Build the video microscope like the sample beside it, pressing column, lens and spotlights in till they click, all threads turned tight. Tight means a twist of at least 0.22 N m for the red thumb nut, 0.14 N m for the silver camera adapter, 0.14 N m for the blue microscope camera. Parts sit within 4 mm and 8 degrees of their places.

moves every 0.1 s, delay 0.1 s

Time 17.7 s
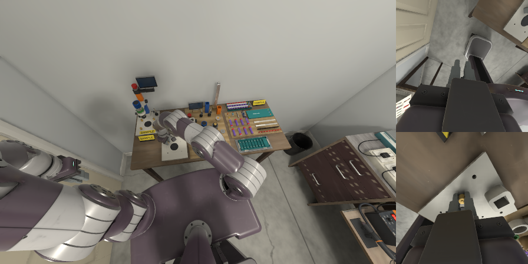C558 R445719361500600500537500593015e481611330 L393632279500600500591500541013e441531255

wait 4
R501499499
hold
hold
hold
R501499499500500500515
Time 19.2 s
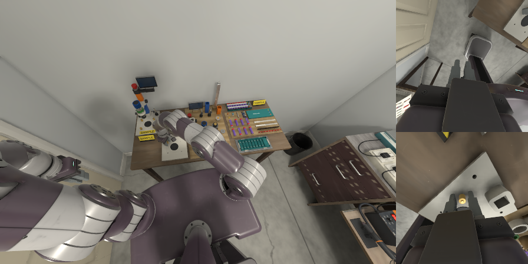C558 R445718361500600500537500593030e481610329 L393632279500600500591500541013e442531255

R512482499
R524486499
R538488499500500500500
R547488498500500500508
R552490498
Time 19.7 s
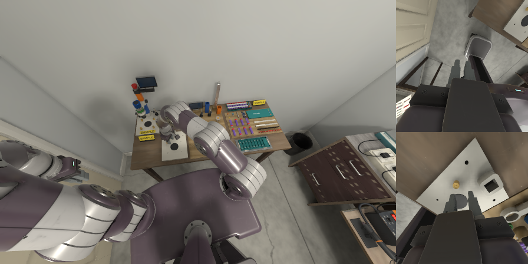C558 R454711361500600501537500593030e485598331 L393632279500600500591500541013e442531255

R554492498
R555493498
R554495498
R554497498
R552498498
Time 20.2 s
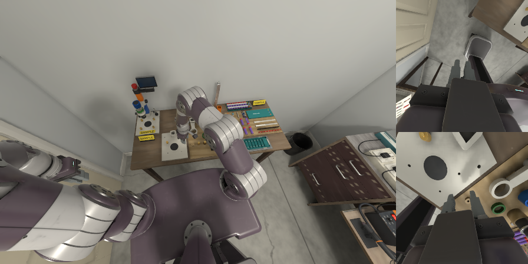C558 R481707361499600501537500593038e499586336 L393632279500600500591500541013e441531255

R547501499
R537505499
R522509499
R510510499
hold
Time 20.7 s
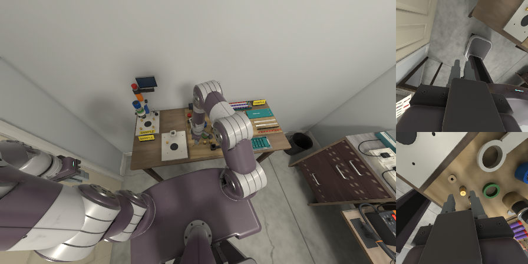C558 R501708361499600501537500593038e510584341 L393632279500600500591500541013e441531255

hold
hold
R501500499
R501503499
R502512499
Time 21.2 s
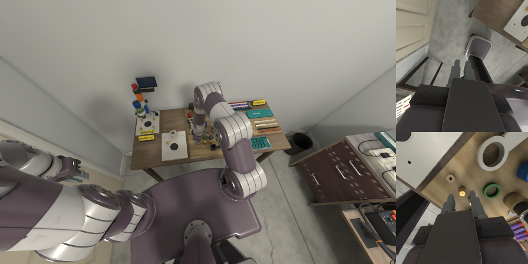C558 R502710361500600501537499593038e511586342 L393632279500600500591500541013e441531255

R502518499
R501519500
R500514500500500500500
R501507499
hold
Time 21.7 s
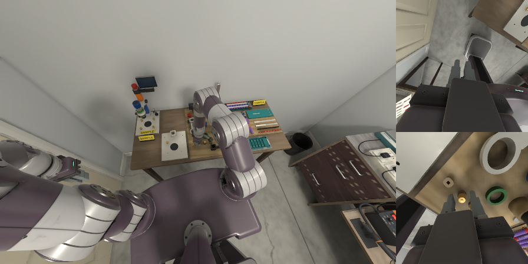C558 R502718361500600500537500593038e510593344 L393632279500600500591500541013e441531255

hold
R500498499500500500462
R500499500
hold
hold
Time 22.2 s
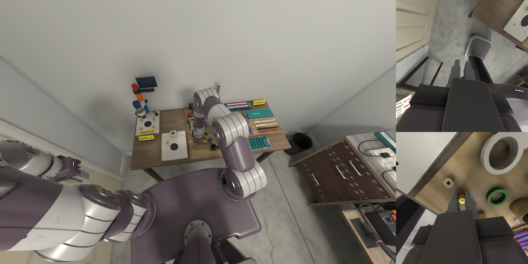C558 R502719361500600500537500593015e510594344 L393632279500600500591500541013e441531255

hold
hold
R501489499
R500479498
R492479496
R483485492
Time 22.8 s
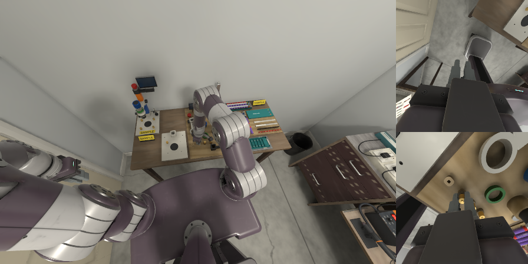C558 R502714360500600500537500593015e510590343 L393632279500600500591500541013e441531254

R469489488
R457491485
R450494483
R448496482
R448497481
